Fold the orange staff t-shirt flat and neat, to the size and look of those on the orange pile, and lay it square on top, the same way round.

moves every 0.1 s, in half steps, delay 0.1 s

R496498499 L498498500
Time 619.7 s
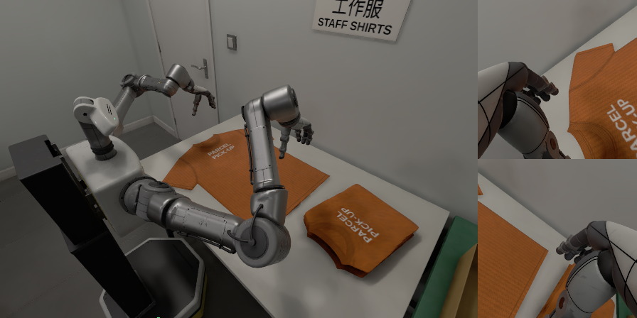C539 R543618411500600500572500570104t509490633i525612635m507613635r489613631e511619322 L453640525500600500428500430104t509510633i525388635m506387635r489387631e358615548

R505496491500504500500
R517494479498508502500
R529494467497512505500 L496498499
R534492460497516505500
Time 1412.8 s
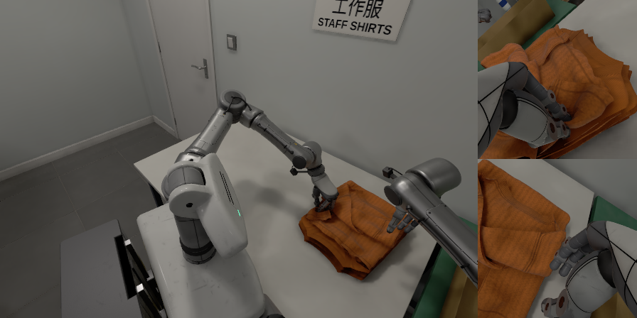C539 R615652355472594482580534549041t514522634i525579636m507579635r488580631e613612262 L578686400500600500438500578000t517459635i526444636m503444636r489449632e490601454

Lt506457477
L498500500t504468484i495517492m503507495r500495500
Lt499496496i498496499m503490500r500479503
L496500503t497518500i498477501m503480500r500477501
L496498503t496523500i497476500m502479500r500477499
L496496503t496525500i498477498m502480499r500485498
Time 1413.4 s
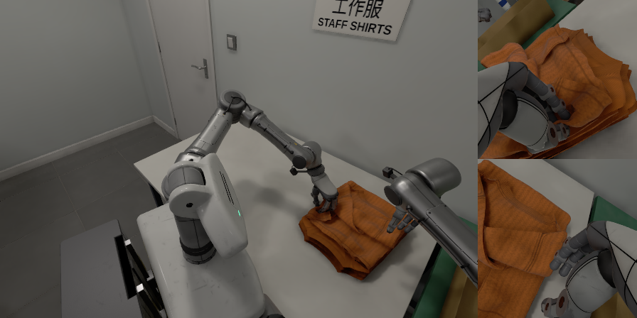C539 R615652355472594482580534549041t514522634i525579636m507579635r488580631e613612262 L578686400500600500438500578016t516464634i526433637m506431635r489429633e490601454

L496496501t498510499i497485496m501486499r500488497e506498497
L496498501t500502499i496489497m501490499r500492498
L498496502t500498500m500495500
L496496503i500499501m500498501r500502501
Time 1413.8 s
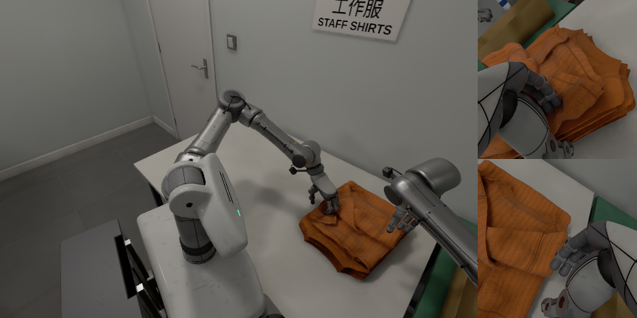C539 R615652355472594482580534549041t514522634i525579636m507579635r488580631e613612263 L577685401500600500438500578050t514480634i523413633m507414634r489415630e489600454

L496496503i501505502m500501501r500504502
L496496503i502507502m500503501
L496496503m499504501r500502501
Lm499504501r500501500
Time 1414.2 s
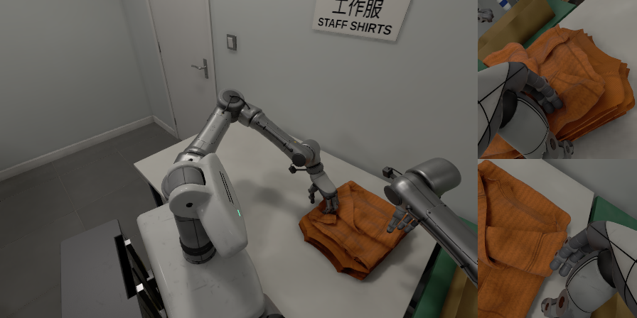C539 R615652355472594482580534549041t514522634i525579636m507579635r488580631e613612262 L577685402500600500438500578047t514479634i524417635m507415635r489418632e488600454

L496498503m499504500
L496498503
hold
hold
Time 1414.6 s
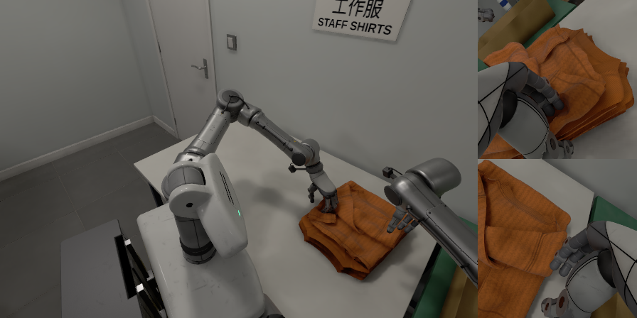C539 R615652355472594482580534549041t514522634i525579636m507579635r488580631e613612262 L577685402500600500438500578044t514479634i524419635m506419635r489419631e488600454

hold
L498494498
L496490499
R498498498500498502500 L496488499500498500500
L498488498
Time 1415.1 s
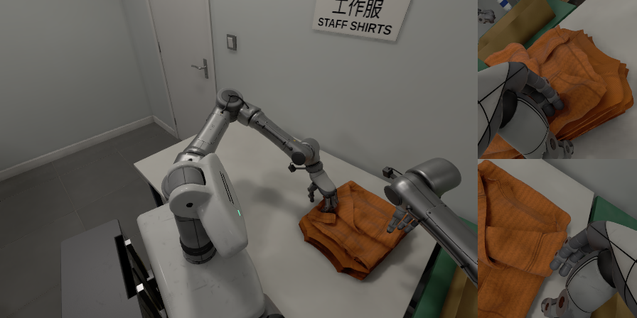C539 R615652355472594482580534549041t514522634i525579636m507579635r488580631e613612262 L576683403500600500438500578044t514479634i524419635m506419635r489419631e487600454

L498486498500498500500
R496500501500498500500 L498486498500498500500
L498484498500498500500
R494500499500498500500 L498484498500498500500
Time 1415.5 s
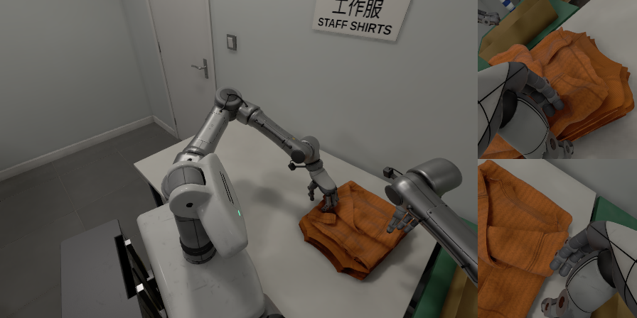C539 R615652355471594482579534550041t514522634i525579636m507579635r489580631e613613262 L576681403500600500436500577044t514479634i524419635m506419635r489419631e486599454

R494500499500498500500 L498482498
R494500499 L496482499500498500500
R492500499500498502500 L496480499500496500500
R492500499 L498480500500496500500
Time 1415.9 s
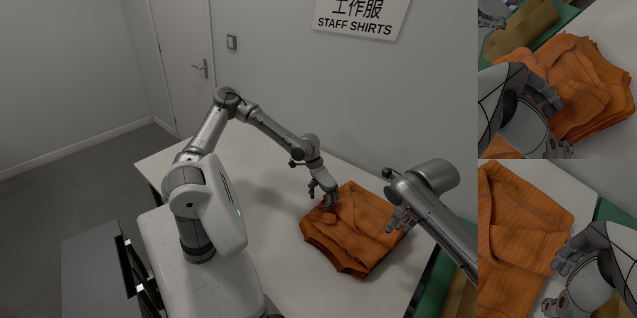C539 R614653355471594481579535551041t514522634i525579636m507579635r488580631e613613263 L576678402500600500435500576044t514479634i524419635m506419635r489419631e485597454

R492500501498498500500 L498478500502492500500e501482494
R490502502498496500500 L500476500502488502500e501474492
R488502502500494500500 L500474502503480504500
R488502502500494502500 L505472503503474506500
